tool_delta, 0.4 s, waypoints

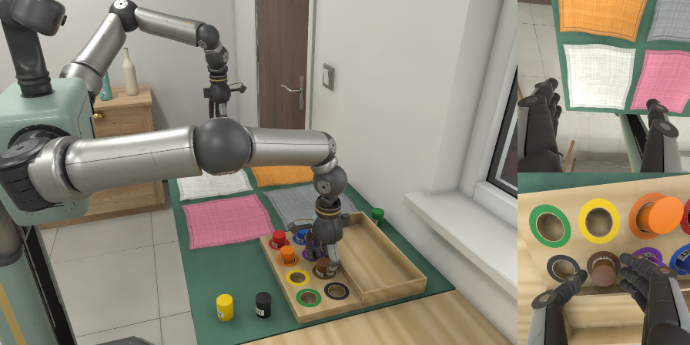R 150 666 788, 0 100 0, -27 0 96, 49, tips 0 -34 145, 23 32 147, 0 33 147, -23 32 146. L -143 494 1333, 0 100 0, 27 0 -96, 126, tips 0 76 145, 23 -74 147, 0 -74 147, -23 -74 147. Base. Camera 721, -1 46 89, 100 2 0

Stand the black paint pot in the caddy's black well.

R501499486500500500498t500501500i500500500m500499500r500500500 L500500500500500500500 B500500500
